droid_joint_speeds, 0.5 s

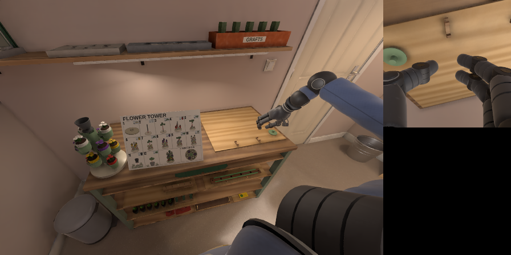R joints 129 106 -115 113 -82 -7 34, 536 -749 113, 40 2 -92, 41 89 20, 30, tips 0 -27 176, 15 26 178, -15 26 178. Torso joints 601. Base. Head -25 39. Camera 129 -46 648, 70 -32 -63, -42 -91 -1

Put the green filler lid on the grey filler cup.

[-0.03, 0.08, 0.02, -0.40, 0.13, -0.01, -0.50, 0.80, 0.000, 0.000, 0.000, 0.000, 0.000, 0.000, 0.000, 0.000, 0.000, -0.001, 0.000, 0.000, 0.000, 0.00, 0.00]
